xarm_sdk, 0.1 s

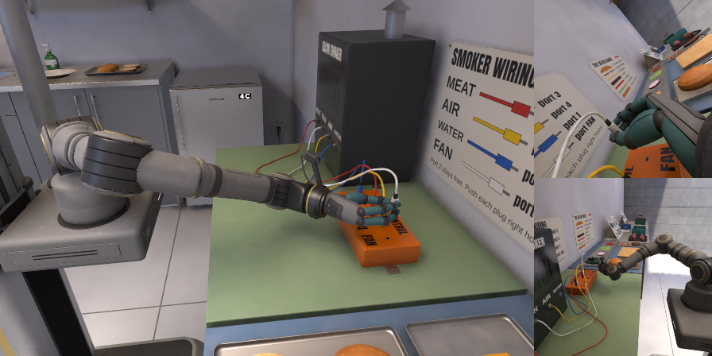R 650 -201 119, 100 -1 0, -1 -100 0, 8, tips 12 27 105, 20 47 105, 5 47 105. Base. Camera 378 -700 456, 9 88 -46, 99 -11 -3
arm.set_servo_cartesian([649.9, -201.3, 118.8, -52.3, -89.8, -128.0])
arm.set_gripper_position(80)
arm.move_thumb(12.2, 26.6, 104.8)
arm.move_index(20.2, 47.0, 105.1)
arm.move_middle(5.2, 46.8, 105.2)
base.move(0.0, 0.0, 0.0)

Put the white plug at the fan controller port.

arm.set_servo_cartesian([649.3, -202.6, 102.5, 101.3, -89.5, 78.4])
arm.set_gripper_position(0)
arm.move_thumb(13.3, 38.5, 101.3)
arm.move_index(19.2, 42.7, 104.0)
arm.move_middle(4.8, 41.0, 102.4)
